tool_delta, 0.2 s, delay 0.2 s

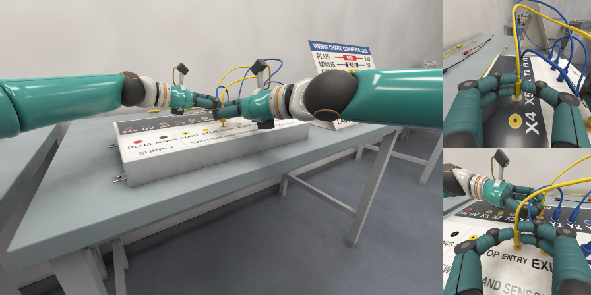R 1 95 447, -68 24 69, 70 -2 71, 5, tips 0 -13 130, 12 7 130, -12 12 131. L -14 97 556, 82 23 53, 55 0 -84, 5, tips 0 13 130, 12 -7 131, -12 -11 132. Base. Head 0 23. Camera 983, 0 39 92, 100 0 0

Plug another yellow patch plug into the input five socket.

R505500499500500500495t500519486i500486491m500483490 L499500501500500500495t500480485i500515490m500519489 B500500500
